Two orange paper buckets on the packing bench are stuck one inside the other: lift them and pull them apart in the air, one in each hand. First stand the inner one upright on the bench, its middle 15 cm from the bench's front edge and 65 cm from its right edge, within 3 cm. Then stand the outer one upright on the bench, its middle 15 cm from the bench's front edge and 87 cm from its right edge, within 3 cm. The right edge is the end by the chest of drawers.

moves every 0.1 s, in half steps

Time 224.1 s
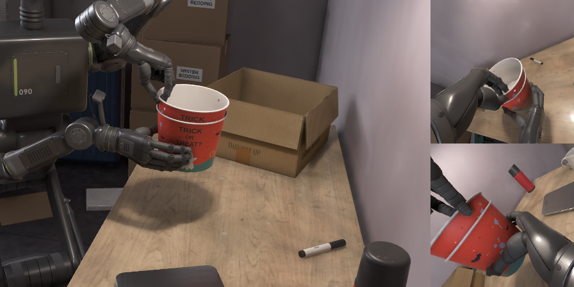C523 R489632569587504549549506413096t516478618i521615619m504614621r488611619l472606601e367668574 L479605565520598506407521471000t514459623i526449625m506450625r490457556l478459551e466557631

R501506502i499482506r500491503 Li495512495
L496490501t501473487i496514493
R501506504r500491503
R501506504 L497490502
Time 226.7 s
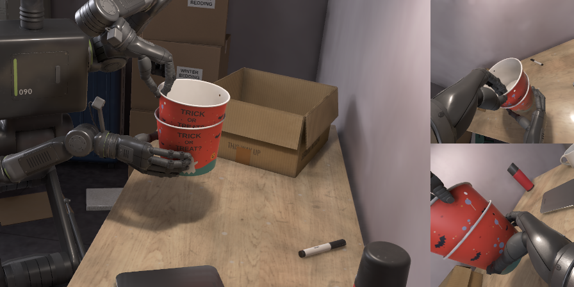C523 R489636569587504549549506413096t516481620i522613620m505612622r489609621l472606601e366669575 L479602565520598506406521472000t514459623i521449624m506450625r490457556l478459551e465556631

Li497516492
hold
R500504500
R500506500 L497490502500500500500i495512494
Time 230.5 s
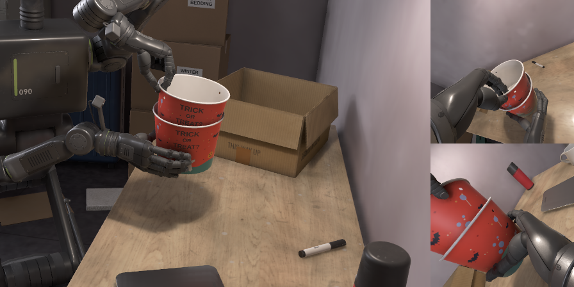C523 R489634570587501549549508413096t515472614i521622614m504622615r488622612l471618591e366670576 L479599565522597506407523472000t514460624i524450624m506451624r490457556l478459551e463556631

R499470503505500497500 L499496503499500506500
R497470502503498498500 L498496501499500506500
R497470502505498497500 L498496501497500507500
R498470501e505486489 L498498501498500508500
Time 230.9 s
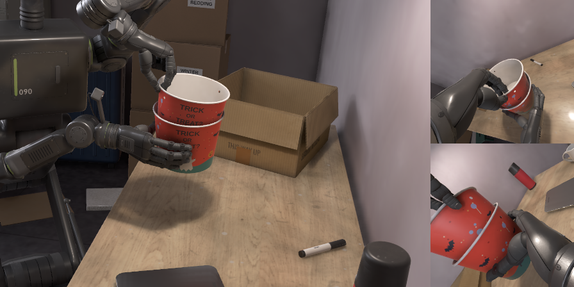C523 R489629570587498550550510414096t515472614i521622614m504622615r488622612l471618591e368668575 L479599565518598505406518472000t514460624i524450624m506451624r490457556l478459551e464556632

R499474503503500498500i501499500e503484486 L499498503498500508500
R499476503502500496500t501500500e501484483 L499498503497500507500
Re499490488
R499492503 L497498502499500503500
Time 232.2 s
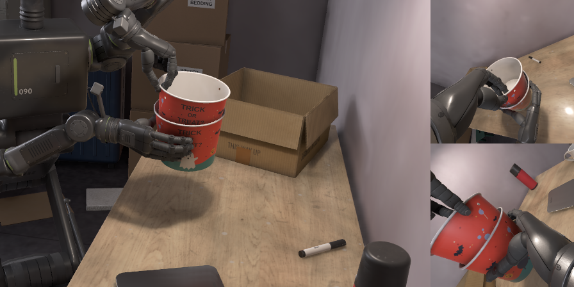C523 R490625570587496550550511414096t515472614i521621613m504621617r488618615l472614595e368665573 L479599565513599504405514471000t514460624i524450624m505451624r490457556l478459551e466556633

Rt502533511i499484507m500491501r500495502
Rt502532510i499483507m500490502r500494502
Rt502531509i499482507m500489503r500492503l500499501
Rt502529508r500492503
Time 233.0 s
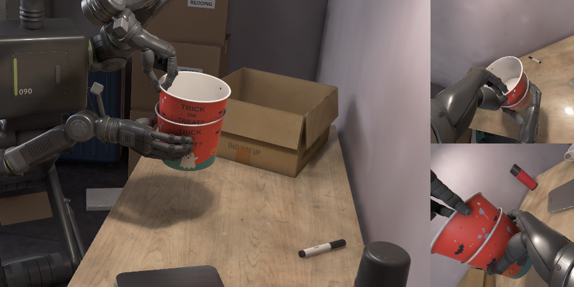C523 R489625570587496550550510414096t516480618i521619615m504618617r488615617l472613596e368665573 L479599565513599504405514471000t514460624i524450624m505450624r490457556l478459551e466556633

Rt500526506
hold
Rt499529507i500482507m501489504r500494502l500498502
hold
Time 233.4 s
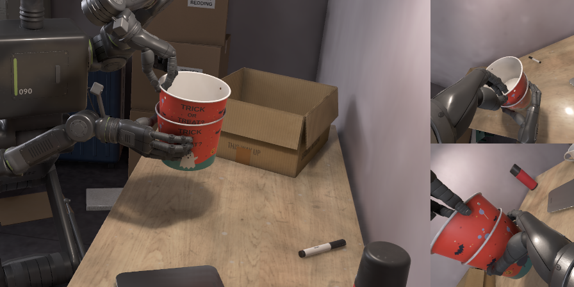C523 R489625570587496550550510414096t515480618i521618616m504617618r488615617l472612596e368665573 L479599565513599504405514471000t514460624i524450624m505450624r490457556l478459551e466556633

R499500503 L497496502
R499502503 Li495515492m499515491
R499504503 L496494501
R499504503
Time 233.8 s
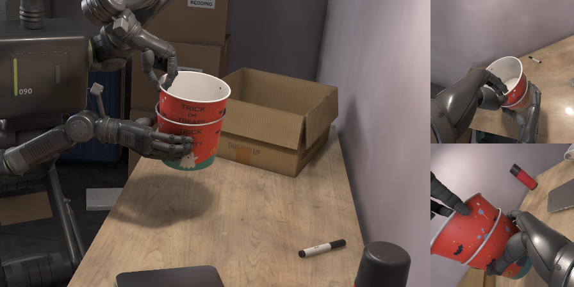C523 R489625570587495550550510414096t516479618i522617617m505616619r488614617l472611598e368666573 L479599565513599505405514471000t515460624i524450624m506450624r490457556l478459551e466556633

R499506503t497529506m500491502
R499508503 L497492502
R499508503t496531506i498482506m500490503l500498501
R501510504 L496490501
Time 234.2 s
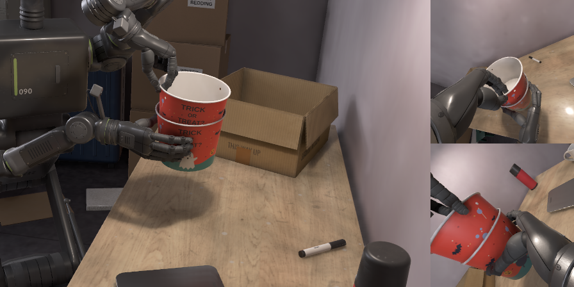C523 R489626570587495550550510414096t516479618i522616617m505616619r488613617l472610598e368666573 L479599565513599505405514471000t515460624i524450624m506450624r490457556l478459551e466556633

R501510504
R501512504t495531507r501495502 L496488501
R499514503
R501516504 L497488499
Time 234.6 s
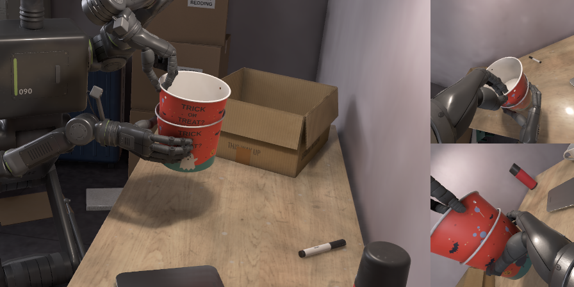C523 R489627570587495550550510414096t516479618i522616618m505615620r488612618l472609599e367667573 L479598565513599505405514471000t515460624i524450624m506450624r490457556l478459551e466556633

R501514504 L497488499
R501514504t495532506m499490502r500495502 L496488501
R501514504 L496488501
R501514504 L494488499
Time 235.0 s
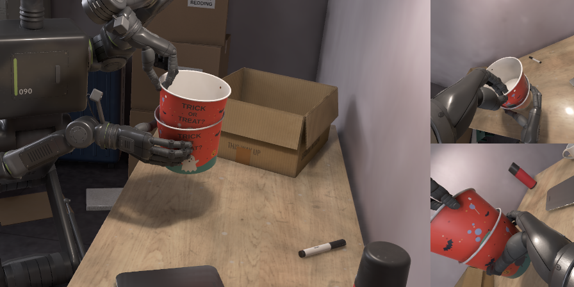C523 R489629571587495550550511414096t515480618i522615618m505614620r488612618l472609599e367667574 L480598565513599505405514471000t515460624i524450624m506450624r490457556l478459551e466556633

R499512503i499483506r500494502l500500501
R499510503 L496490501
hold
hold
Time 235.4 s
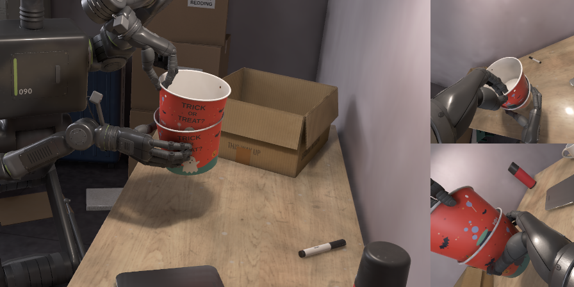C523 R489630571587495550550511414096t515480619i522615618m505614620r488611619l472609599e366668574 L479597565513599505405514471000t515460624i524450624m506450624r490457556l478459551e466556633

hold
hold
R499508503 L496490501
R499510503r501494502
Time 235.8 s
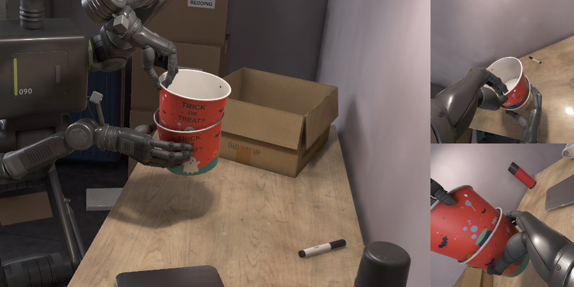C523 R489630571587495550550510414096t515481619i523616618m504614620r488611619l472609599e366668574 L479597565513599505405514471000t515460624i524450624m506450624r490457556l478459551e465556633

R499512503 L496490501
R501512504
R501514504 L496490501
R501514504t496528505i498482505m500490502r500493502
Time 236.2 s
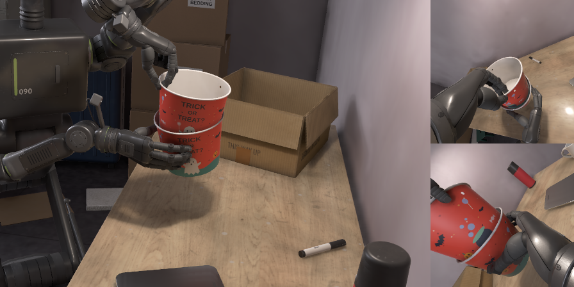C523 R489632571587495550550510414096t515482620i523616618m505614620r489610619l472609599e366669575 L479597565513599505405514471000t515460624i524450624m506450624r490457556l478459551e465556633

R499514503 L496488501
R498510504t500525503i499483505m500492503r499502500l500498502
R498506504t503512502i500488505m500493504r499494502l500496502 L498494501
R498506504t503509503i500489505m500491504r499495501l500493505 L498496501
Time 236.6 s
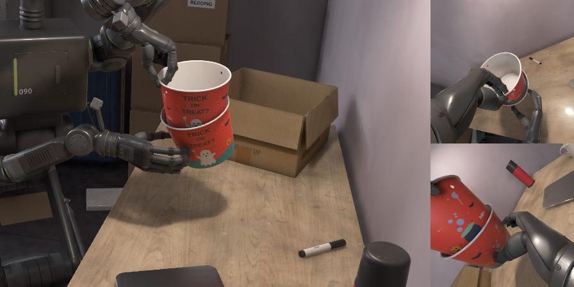C523 R489635571587496550550511414075t512510625i521597625m504602624r488606621l472606601e365670576 L479596565514599504405515471000t515461624i524450624m506450624r490457556l478459551e465555633

R499506503t503502503i500496503m500494502r499495501l500492504
R499506503t502502500i500494500m500492500l500492504 L496496501
R499504503t502495499i500499499m500496500l500491504
Rt501495498 Lt505467483i496514493m498514492
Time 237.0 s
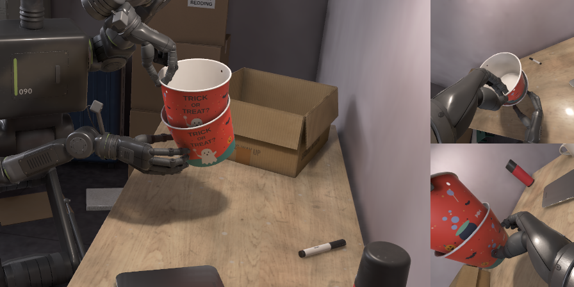C523 R489636571587496550550511414067t515510627i521592627m504593626r487601622l472596607e365670576 L479595565514599505405515471000t515461624i524450624m506450624r490457556l478459551e465555632

hold
hold
Rt501502500i500498500m500499500 Li499517492
R499496503t501499500i500501499m500502499r500502499l500502499 L498498501498498501500
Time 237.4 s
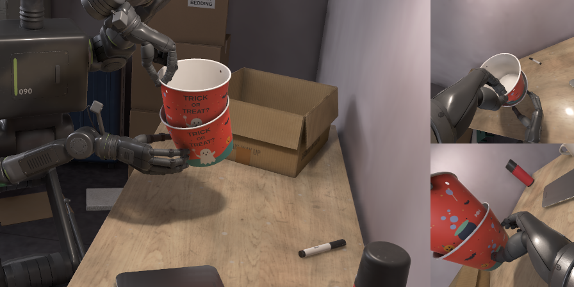C523 R489636571587496550550511414072t514506625i521592626m504593626r487601622l472592608e365670576 L479595565514599505405515472000t515461624i520450624m507450624r490457556l478459551e465555632

R501496504501500497500t500487498i500512496m499513497r500509496l500511495 L500498500497496502500
R502498506499500496500t500474493i500521492m499523493r500515494l500520489 L500498500495494503500t503467483i498515492
R503498505499500496500t501471490i501524490m500524491l500522486 L500498500496492505500
R503498505499500496500t502477489i501520490m500516493r500512494 L500496500496492505500
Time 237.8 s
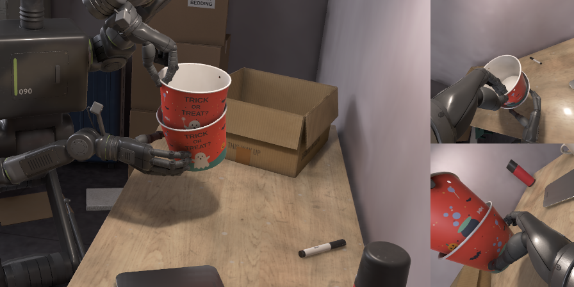C523 R489636572586494550550510414096t514488622i520608621m504609622r487612617l472606601e365671577 L480595565513599503406513469000t516460624i522450624m507451624r490457556l478459551e465556632

R503498505t500484490i501514493 L502496499496492505500
R503500505499500496500t497491492i500508495m500503499r500505497l500503497 L502496499495490503500
R503500508501498494500t499499498i500502499 L502498499495490503500
R503500508501498494500t501509505i500495502m500499500r500496503l500498502 L502498499495490503500
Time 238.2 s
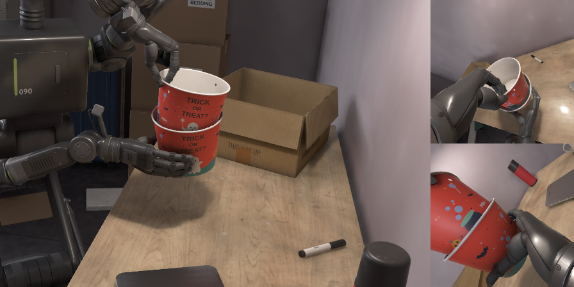C523 R491637573586491550551508414096t513467609i521626611m504621616r487621613l472615594e366671578 L480595564510600501408509461000t515460624i521450624m507451624r490457556l478459551e465557631

R503498505499500496500t502510507i500494504m500498501 L503496501495490503500
R503498505499500496500i500495503m500497501 L502496499497490502500e491500494
R503500505499500496500t499503502m500496502 L502496499497490502500
R502500506499500496500 L501496497495492503500
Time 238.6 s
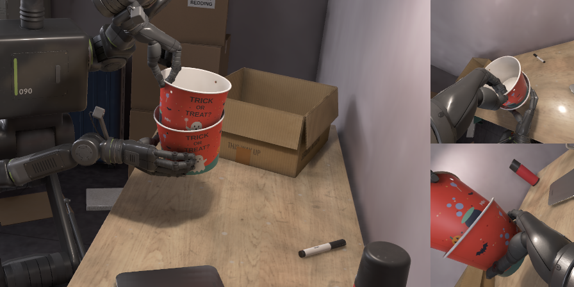C523 R492637574585488551552507415096t516475615i521621614m504620617r487617616l472614595e366672579 L481595563508600499411507455000t515460624i521450624m507451624r490457556l478459551e464557630

R502500506499500496500t498501500i500497501r500499501l500499501 L500498500496492505500t502469483
R502498506t498502501i500496502 L500498500498494504500
R502498506499500496500r500498501l500498501 L500496500497494502500e494500494
Rt499502501m501497501 Le493496500
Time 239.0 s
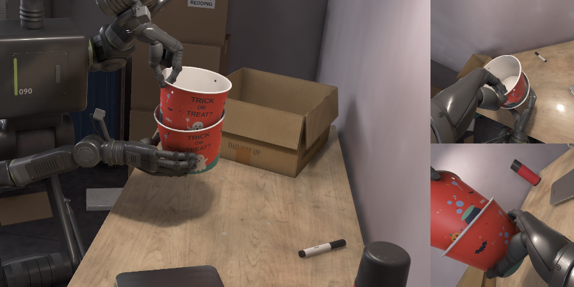C523 R492637574585486551552505415096t515475616i521621614m504619617r487616617l472612597e367672580 L482595563506600498413504451000t515460623i521450624m507451624r490457556l478459551e463557629

Rt499503501i501496502l500499501
Rt499502501r500499501
Ri500497502
Rt499500500m500498501r500499500
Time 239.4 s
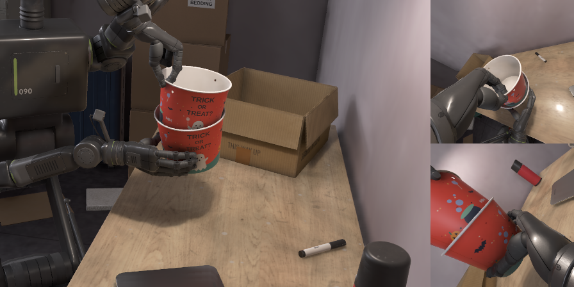C523 R492637575585486551552505415096t515476616i522621615m505619617r487616617l472611597e367672580 L482595563506600497413504450000t515460623i521450624m507450624r490457556l478459551e463557630

Ri500498501m499499501r500498501
R501496502t499499499r500499500
R502496503
hold
Lt501468484
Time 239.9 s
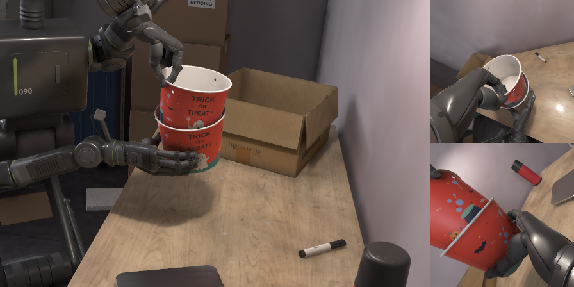C523 R493637575585486551552505415096t515475615i522621615m504619618r487615617l472611597e367672581 L482595563506600498413504450000t515460624i521450624m507451624r490457556l478459551e463557630

Ri500499501
hold
Rr500501500
Ri500499500m500499500r500501500e498494489
R499496503t501500500i500499500m500499500r500499500
Rt500499499i500501499m500501499r500500499l500501499
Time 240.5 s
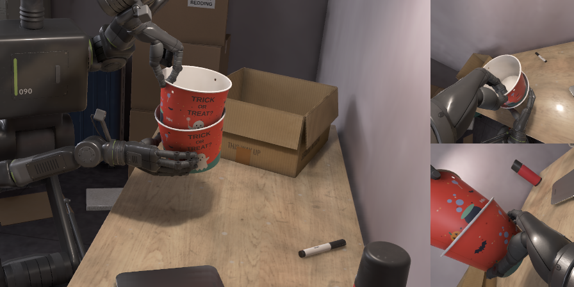C523 R493637575585486551552505415096t515475615i522621614m504619618r487615617l472611597e367672579 L482595563506600498413504450000t514460624i521450624m507451624r490457556l478459551e463557629

R501496504t500498499i500502499m500502499r500502499l500502498
Rt500497498i500502498m500502498r500502499 Lt501468483i498514493
Ri500501499m500501499
Rr500500499l499503497 Li498512495
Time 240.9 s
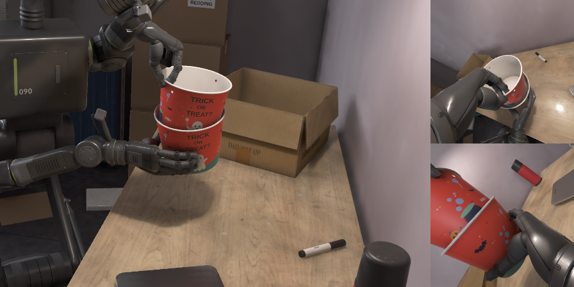C523 R493637575585486551552505415096t514473614i522624612m504622616r487618615l473610598e367672580 L482595563506600497414504450000t514460624i527451624m507451624r490457556l478459551e463557629

Li496505498m498513493
hold
Lt502468483i496508497
Li496511495
